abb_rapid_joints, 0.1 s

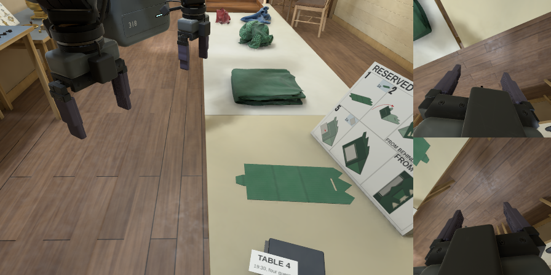R joints -5 132 4 111 -69 37 122, 388 -470 321, 0 0 -100, 0 -100 0, 94. L joints 127 2 -100 114 -67 30 -155, 316 -60 267, 0 0 -100, 0 -100 0, 94. Torso joints 625. Base. Camera 739 -706 580, -39 67 -63, 86 51 2
T_ROB_R: MoveAbsJ [-5.3,132.1,3.6,111.3,-68.9,37.3,121.9], vmax, fine, tool0;
T_ROB_R: g_MoveTo 94.0;
T_ROB_L: MoveAbsJ [126.6,1.9,-99.6,114.1,-66.6,29.9,-154.7], vmax, fine, tool0;
T_ROB_L: g_MoveTo 94.0;
Set_torso [625.0];
Set_base [0.0,0.0,0.0];

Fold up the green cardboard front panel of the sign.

T_ROB_R: MoveAbsJ [-5.5,132.3,3.8,111.2,-68.9,37.4,122.0], vmax, fine, tool0;
T_ROB_L: MoveAbsJ [126.6,2.0,-99.6,114.1,-66.5,29.8,-154.8], vmax, fine, tool0;
Set_base [1.7,0.9,-1.9];
